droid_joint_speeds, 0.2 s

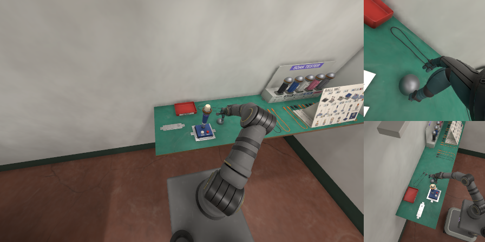R joints 47 58 22 81 -40 10 17, 565 -276 846, 0 0 -100, 93 -36 0, 70, tips 13 -2 105, 20 80 105, 6 81 105. Torso joints 591. Base. Camera 15 144 1558, 62 -12 -78, -18 -98 0

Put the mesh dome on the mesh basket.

[-0.11, 0.21, -0.16, -0.10, -0.01, -0.15, 0.04, 0.13, 0.000, 0.000, 0.000, 0.000, 0.000, 0.000, 0.000, 0.000, 0.000, 0.000, 0.000, 0.000, 0.00]
